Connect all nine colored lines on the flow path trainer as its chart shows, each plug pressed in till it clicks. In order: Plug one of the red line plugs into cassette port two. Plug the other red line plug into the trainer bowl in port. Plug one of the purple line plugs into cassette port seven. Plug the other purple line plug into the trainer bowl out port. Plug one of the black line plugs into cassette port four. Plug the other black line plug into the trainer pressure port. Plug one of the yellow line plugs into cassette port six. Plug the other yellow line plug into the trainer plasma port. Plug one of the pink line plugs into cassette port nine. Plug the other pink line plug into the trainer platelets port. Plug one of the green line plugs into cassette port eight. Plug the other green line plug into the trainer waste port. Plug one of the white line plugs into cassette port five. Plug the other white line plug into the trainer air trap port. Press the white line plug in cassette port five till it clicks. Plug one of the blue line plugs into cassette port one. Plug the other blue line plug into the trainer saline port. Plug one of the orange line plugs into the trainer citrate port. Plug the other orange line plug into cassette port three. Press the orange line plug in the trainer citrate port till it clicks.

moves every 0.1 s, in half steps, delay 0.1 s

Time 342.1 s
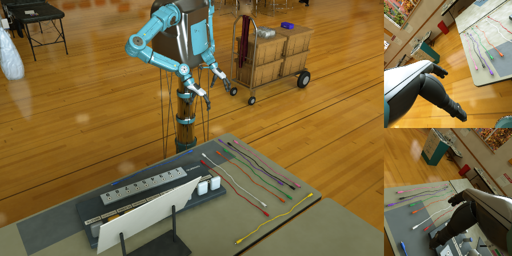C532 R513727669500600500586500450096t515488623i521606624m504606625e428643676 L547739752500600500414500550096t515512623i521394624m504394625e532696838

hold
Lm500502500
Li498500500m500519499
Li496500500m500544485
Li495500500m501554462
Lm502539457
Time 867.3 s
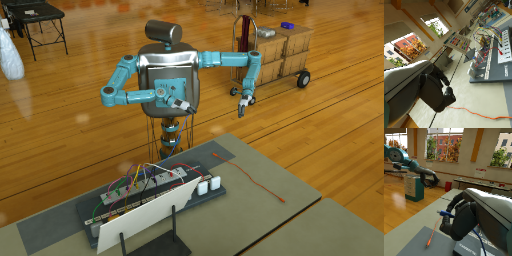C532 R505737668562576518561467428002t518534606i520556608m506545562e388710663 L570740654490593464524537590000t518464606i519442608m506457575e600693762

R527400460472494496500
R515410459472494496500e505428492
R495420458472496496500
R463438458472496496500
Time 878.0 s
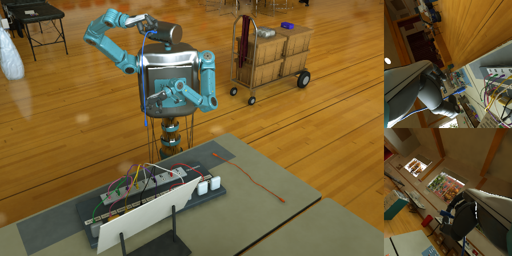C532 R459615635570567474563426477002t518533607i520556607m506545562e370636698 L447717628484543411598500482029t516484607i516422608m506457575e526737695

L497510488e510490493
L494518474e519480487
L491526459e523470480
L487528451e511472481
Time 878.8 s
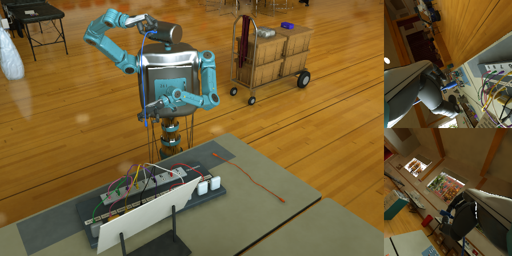C532 R459615635570567474563426476002t519533607i519556607m506545562e370636698 L444724615484543411598500482028t516483607i516424608m506457575e528731690

L498502478t500498500i500501500m500499500
Lt500498500i500502500m500499500
Lt501499500m500500501
Li500502500
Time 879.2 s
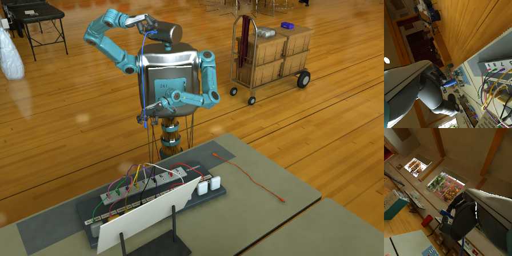C532 R459615635570567474563426477002t519533607i519556607m506545562e370636698 L444724611484543411598500482025t516480606i516426607m506456574e528726688

Li500502500
Lt500497500i500505500
hold
Lt500496500i500505500
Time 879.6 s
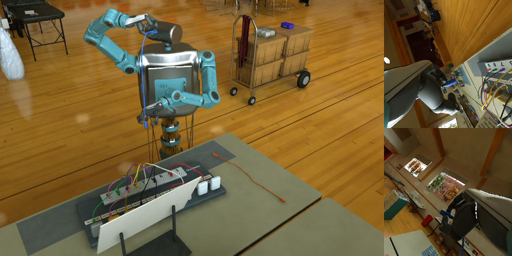C532 R459615635570567474563426477002t519533607i519556607m506545562e370636698 L444724611484543411598500482020t517478606i517430608m506456574e528726688

Lt501497500i501505500
Lt501497500i501505500
Lt501497500i501505500
Lt500497500i500505500
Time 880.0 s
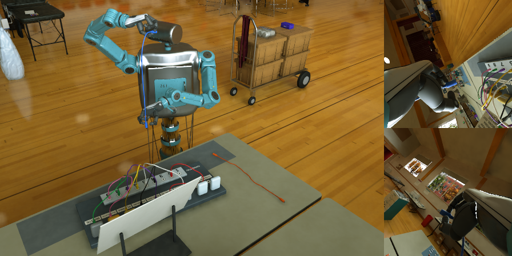C532 R459615635570567474563426477002t519533607i519556607m506545562e370636698 L444724611484543411598500482013t517474606i518436608m506456574e528726688

Lt500497500i500505500
Lt500497500i500505500
Lt500496500i501505500
Lt500496500i501505500
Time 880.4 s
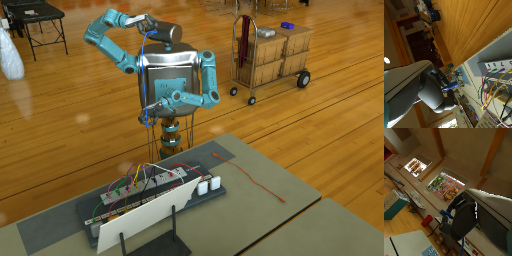C532 R459615635570567474563426477002t519533607i519556607m506545562e370636698 L444724611484543411598500482006t518470606i518442608m506457574e528726688

Lt500496500i501505500
Lt500500499i500501499
Lt500498498i500503497m500500498
Lt501495497i501505496m500500497
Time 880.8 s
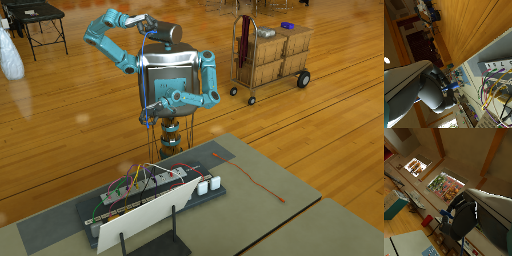C532 R459615635570567474563426477002t519533607i519556607m506545562e370636698 L444724611484543411598500482004t517469607i519444608m506456574e528726688

Lm500500497
Lt501495498i501506498m500500497
Lt500496498m500500497
Lm500500497
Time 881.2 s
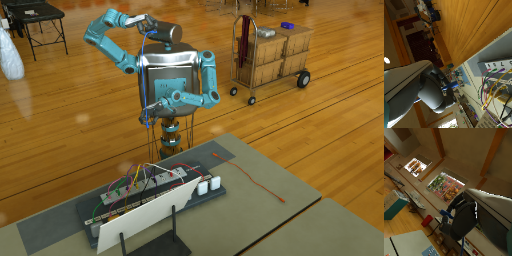C532 R459615635570567474563426477002t519533607i519556607m506545562e370636698 L444724611484543411598500482002t518466606i519444608m506456570e528726688

Lm500500497
hold
Li501507496m500500497
hold
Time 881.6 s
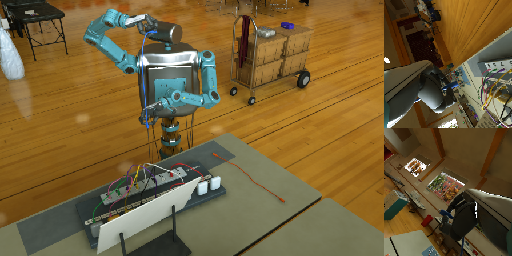C532 R459615635570567474563426477002t519533607i519556607m506545562e370636698 L444724611484543411598500482001t518466606i518444609m506456567e528726688

Lm500500497
Rt500507496
hold
Lm500499499 B505496500
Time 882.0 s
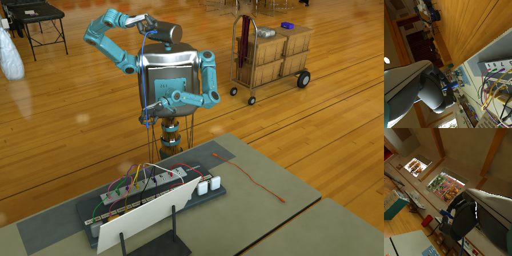C532 R459615635570567474563426477002t519533607i519556607m506545562e370636698 L444724611484543411598500482001t518466606i518444608m507456564e528726688

B515488500
B527478500
B536471500
B541467499
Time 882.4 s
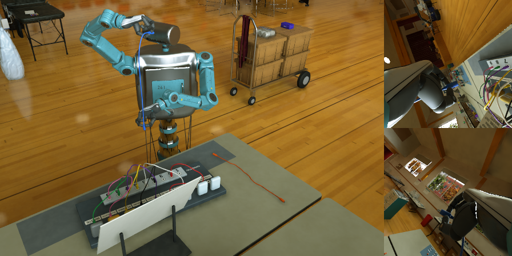C532 R454614627570567474563426477002t519534607i519556607m506545562e366636691 L439724603484543411598500482002t518466606i518444608m506455563e525726681

B541467499
B535471500
B525479500
B513489500
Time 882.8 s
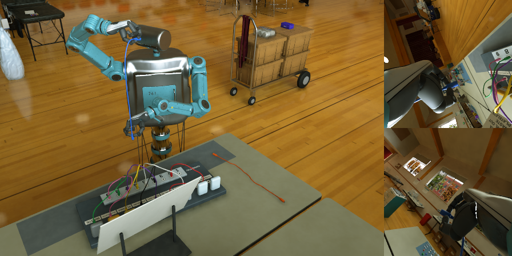C532 R443615606570567474562426476002t519534607i519556607m506545562e355636672 L428724583484543411598500482002t518466606i518444608m506455563e514726662

hold
hold
hold
hold
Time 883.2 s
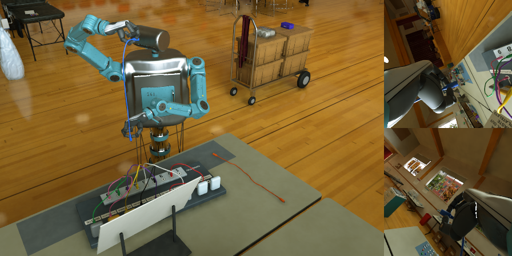C532 R442614606570567474563426477002t519534607i519556607m506545562e353636668 L427724582483543411598500482002t518466606i518444608m506455563e511726658

hold
hold
hold
hold
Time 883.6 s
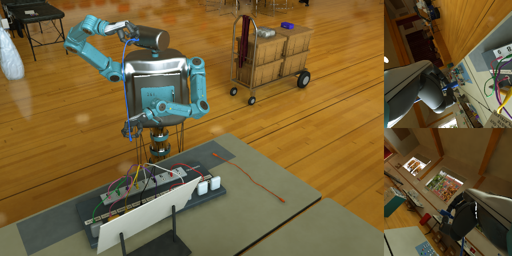C532 R442615605570567474562426476002t519534607i519556607m506545562e353636668 L427724581483543411598500482002t518466606i518444608m506455563e511726658

hold
hold
Lt499497498
hold
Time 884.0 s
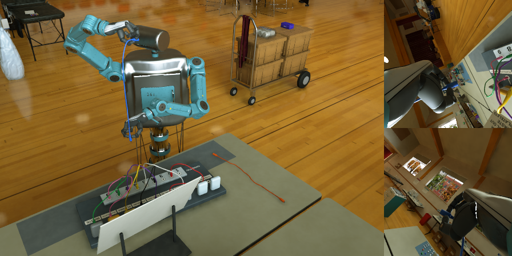C532 R442615605570567474562426476002t519534607i519556607m506545562e353636668 L427724581483543411598500482002t518466606i518444608m506455563e511726658

hold
hold
hold
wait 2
R508502505500498500500 L510502505
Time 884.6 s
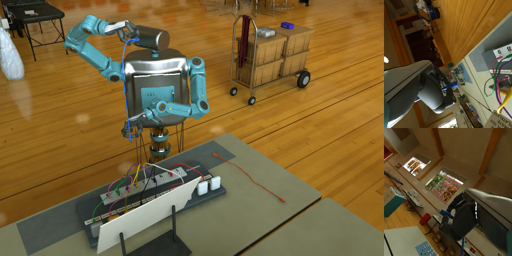C532 R442615605570567474562426476002t519534607i519556607m506545562e353636668 L427724581483543411598500482002t517466606i518444608m506455563e511726658

R521506513 L525506512500498500500t500493496i503511493m500500501
R546516523500496500500 L548510523502494500500t500489494i503515490
R566524534500496500500 L568512531504492500500t501488494i500514491
R585530542500494500500 L587518540504492500500t502487494m500500499
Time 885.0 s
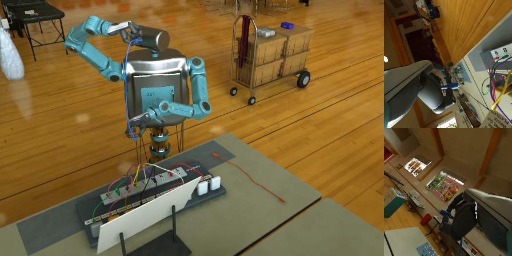C532 R446616608570567475563425477002t519534607i519556607m506545562e353636668 L432725584485543411599500484000t516466606i524446608m506455564e516729660

R594528550500494500500 L597520543504490500500t504487494i501514491
R598526551500494500500 L601520547504488500500
R598522551500494500500 L601520547504488500500
R598522549500494500500 L601522547504490500500
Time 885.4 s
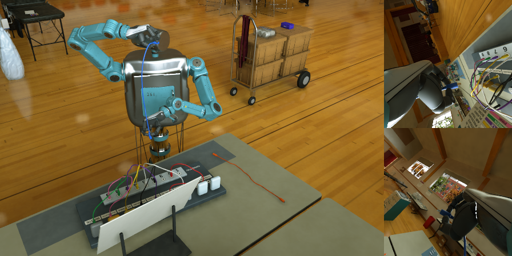C532 R465622618571567478564426480002t519534607i519556607m506545562e359632669 L452729593492546411600501491001t516466606i519445608m506455563e532735668

R597522547500494500500 L603522547504490500500e579514567
R597522547500494500500 L605522545506490500500
R599520545500492500500 L605522543506488500500
R599520543500492500500 L605520539504488500500
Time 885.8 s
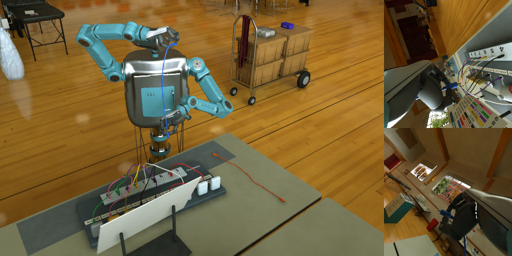C532 R483626627572567481565426482002t519534606i519556607m506545562e371628668 L470733602497548412600501497001t516466606i519445608m506455563e549738683

R597522539500492498500 L603522537504488500500
R587532538498494498500 L593532536504490500500
R573544535500494500500 L578544533504490500500
R546564531500492500500 L554564526504490500500
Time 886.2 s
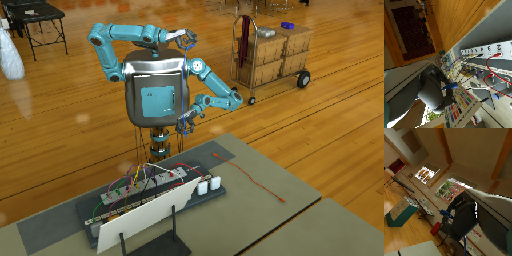C532 R504631636573567485565426486002t519534606i519556607m506545562e387626666 L493738611505551414600501506001t516466606i519445608m506455563e565734700

R524584524500492498500 L529584520504488500500
R503602514500492498500 L511602513504490500500
R495610508500492500500 L501610508504492500500e471546538
R494608500500492500500 L500610500e468546526
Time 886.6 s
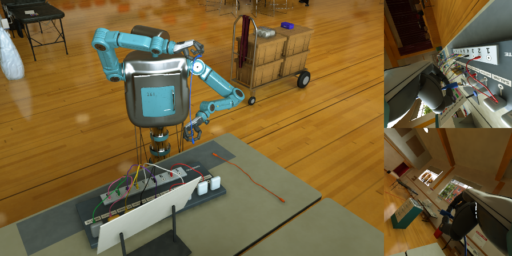C532 R513649643574567489566425490002t519534606i519556607m506545562e390632658 L503756617511553416599501514001t516466606i519445608m506455563e567737713

R495604492500492500500 L501604490502496498500e469536512
R497598478500492500500 L504598476e474526494
R498590466500494502500t499507497 L504590466500500500500e477518480
R501582458500494502500 L507580457
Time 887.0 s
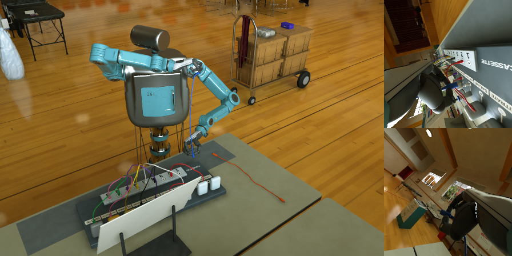C532 R512671641574566493566425494002t519534606i519556607m506545562e389647644 L503778615514554417599500517001t516466606i519445608m506455563e561744715

R503570454500494500500 L509570451
R504556448500494500500 L508556447
R504542442500494500500 L508542443
R504526444 L508526441
